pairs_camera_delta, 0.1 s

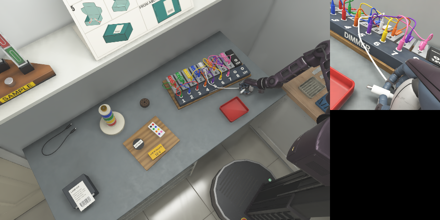R 451 -109 1409, -31 58 75, -60 -73 32, 1, tips 14 29 90, 16 46 91, 6 38 54, -9 35 48, -18 35 44. Base. Camera 1261, -2 -42 -91

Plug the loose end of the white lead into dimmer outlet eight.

position x=-3 y=-23 z=-34 rotation rx=+6.2 ry=-4.7 rz=-1.3 grip=-1 thumb thumb_x=+4 thumb_y=+23 thumb_z=-16 index index_x=+6 index_y=-22 index_z=-18 middle middle_x=+0 middle_y=+0 middle_z=+0 ring ring_x=+0 ring_y=+1 ring_z=-1 little little_x=+0 little_y=+0 little_z=-1
